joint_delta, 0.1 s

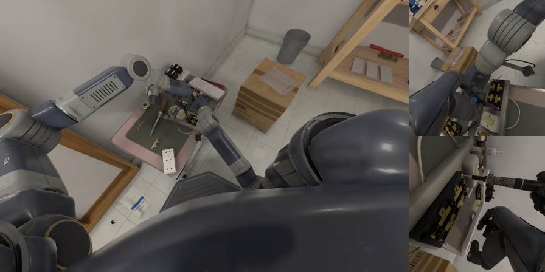R joints 75 -2 -96 104 -38 -52 -26, 513 -174 524, 47 -66 -59, 82 58 0, 13, tips 18 27 106, 18 67 108, 7 44 74, -10 40 66, -21 39 59. L joints 20 79 -86 81 99 -61 -37, 469 -53 612, 2 -1 -100, 3 100 0, 5, tips 12 -37 124, 23 -53 125, 6 -59 126, -10 -43 56, -22 -42 51. Torso joints 243. Camera 91 -19 1083, 42 -14 -90, -31 -95 0

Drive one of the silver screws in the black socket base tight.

R500500500499500500501501t500500500m500500500r500500500l500500500 L526527453596348584816495t503484494i499503499m500511495r500501500l501501501
